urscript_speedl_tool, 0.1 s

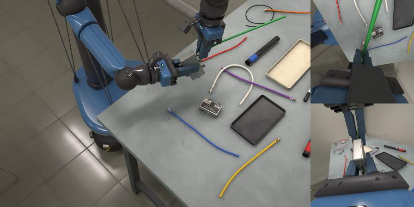R 115 757 666, 95 7 31, 31 -4 -95, 24. L 139 712 676, -7 100 -3, 32 -1 -95, 10. Base. Camera 932, -1 83 56, 100 1 0

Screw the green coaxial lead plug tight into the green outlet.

speedl(in_tool([0.000, 0.000, 0.000, 0.00, 0.00, 0.00]), a=5) # right
rq_move(253) # right
speedl(in_tool([0.000, 0.008, 0.009, -1.46, 0.02, 0.81]), a=5) # left
rq_move(254) # left
set_base([0.000, 0.000, 0.00])
